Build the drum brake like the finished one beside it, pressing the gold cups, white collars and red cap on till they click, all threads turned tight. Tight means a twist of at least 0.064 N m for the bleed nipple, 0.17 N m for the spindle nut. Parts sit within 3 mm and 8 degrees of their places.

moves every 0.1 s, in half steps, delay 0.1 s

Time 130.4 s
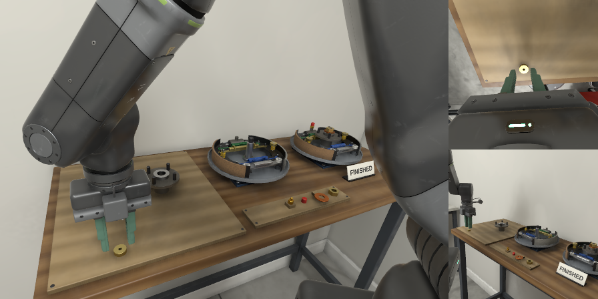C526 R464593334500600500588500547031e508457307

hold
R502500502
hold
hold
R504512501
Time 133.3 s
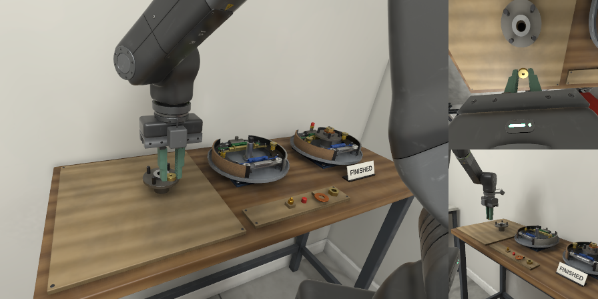C526 R485576371499600499588501547020e527451324

R562502613
R562502613
R563500611
R558500604
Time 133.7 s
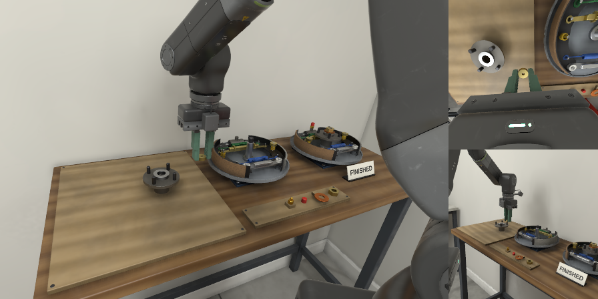C526 R498576396500600500589500546020e531455338

R551500590
R535500561
R521502534
R509506512
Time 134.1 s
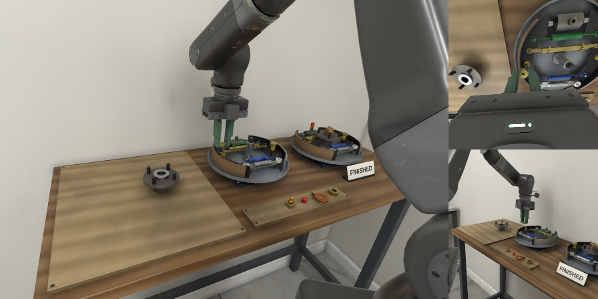C526 R508577413500600500589500546020e533459347

R503510503500502500500
R500508498
hold
hold
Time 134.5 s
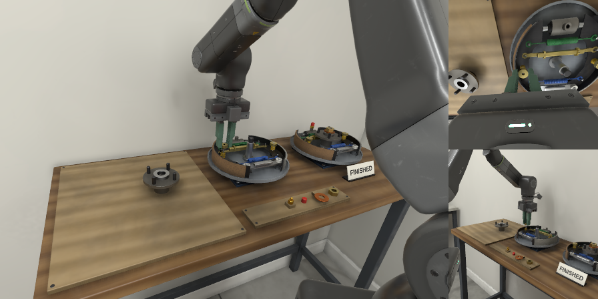C526 R509579414500600500589500545020e533460348

hold
hold
hold
R501498496
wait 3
R503498497
R503500497498500500500
R502502498
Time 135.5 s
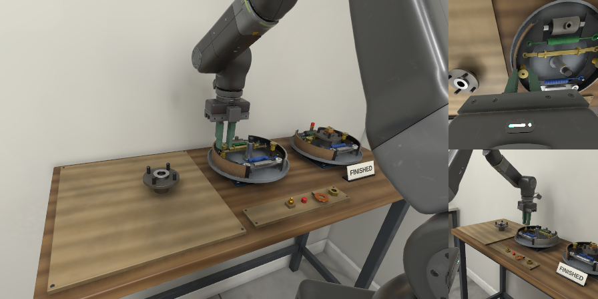C526 R509579414500600500589500545020e533460348

R502506498
R502510498
R500510498
R500510498
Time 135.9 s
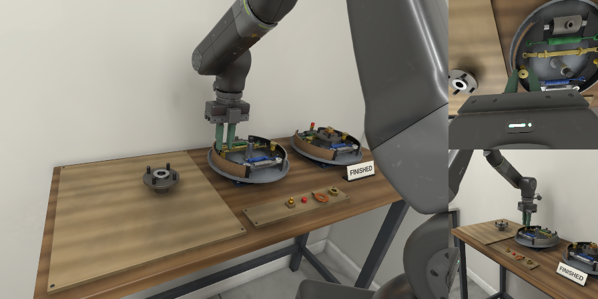C526 R509581414500600499589500545020e532461349

R503510497
hold
R502500498
R502498498
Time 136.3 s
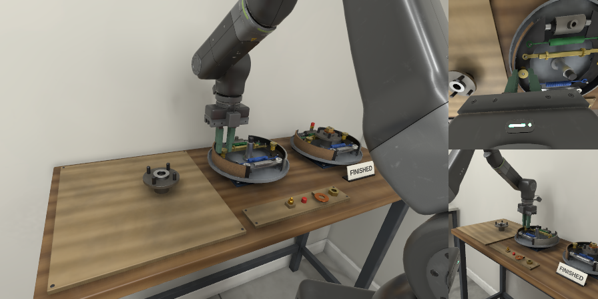C526 R509582414500600499589500545020e532462350

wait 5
R500498498500500500510
R500498498500500500506
hold
hold
hold
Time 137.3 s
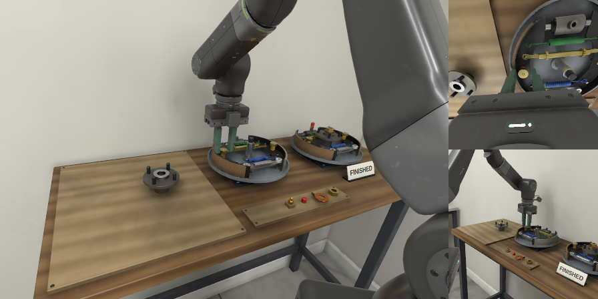C526 R509582414500600499589500545026e532462350

hold
R502494498
R503488497
R503486497
R500490498502500500500
